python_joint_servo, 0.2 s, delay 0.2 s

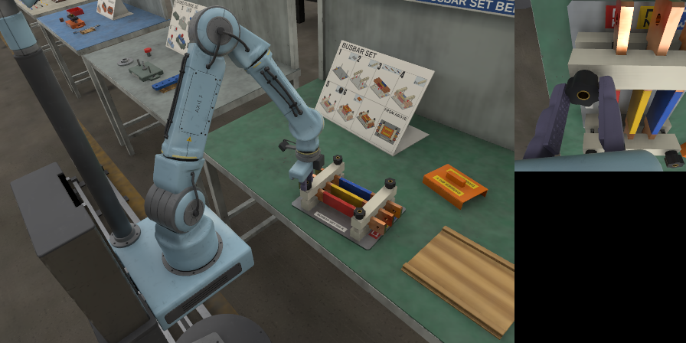R joints -19 30 -36 129 26 36 17, 438 -67 106, 0 0 -100, 94 33 0, 29. Torso joints 564. Camera -118 -666 824, 42 65 -63, 78 -62 -12
arm.servo_j([-0.325, 0.526, -0.626, 2.250, 0.457, 0.623, 0.294])
arm.gripper.move(0.029)
torso.move(0.564)

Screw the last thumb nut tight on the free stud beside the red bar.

arm.servo_j([-0.491, 0.633, -0.906, 2.252, 0.672, 0.766, 0.918])
arm.gripper.move(0.000)
